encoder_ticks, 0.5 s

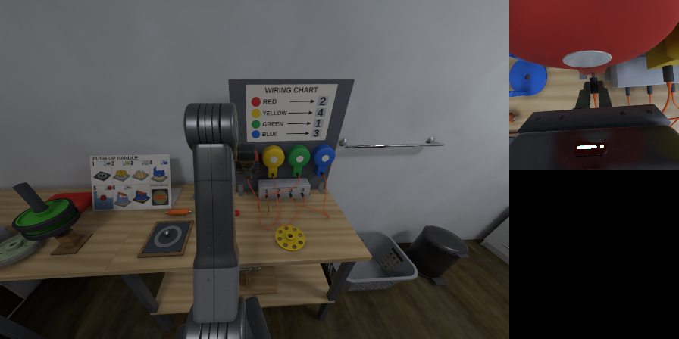R joints 18 38 78 1 34 -1, 645 -253 971, 47 -14 -87, -29 -96 0, 14. Torso joints 420. Base. Camera -85 -31 1484, 80 -29 -52, -34 -94 0
2249,2479,2940,2054,2440,2034,14,420,0,0,2048

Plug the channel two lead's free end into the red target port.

2248,2499,2908,2053,2441,2036,0,420,0,0,2048
